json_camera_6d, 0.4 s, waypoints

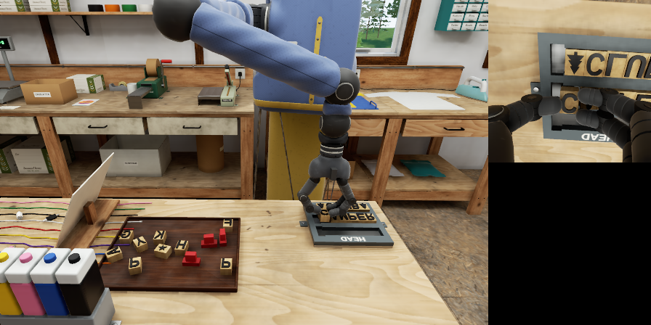R 232 146 864, -1 94 33, 100 2 -2, 18, tips 0 -21 159, 15 19 160, -15 19 160. Base. Camera 554, 0 -90 -44
{"arm": {"position": [0.232, 0.146, 0.864], "rotation": [0.021, -0.332, 0.943, 1.000, 0.020, -0.015], "gripper": 0.018, "thumb": [0.000, -0.021, 0.159], "index": [0.015, 0.019, 0.160], "middle": [-0.015, 0.019, 0.160]}, "base": [0.000, 0.000, 0.000]}

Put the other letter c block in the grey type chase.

{"arm": {"position": [0.232, 0.148, 0.867], "rotation": [0.021, -0.351, 0.936, 1.000, 0.019, -0.015], "gripper": 0.004, "thumb": [0.000, -0.015, 0.156], "index": [0.015, 0.014, 0.158], "middle": [-0.015, 0.015, 0.158]}, "base": [0.000, 0.000, 0.000]}
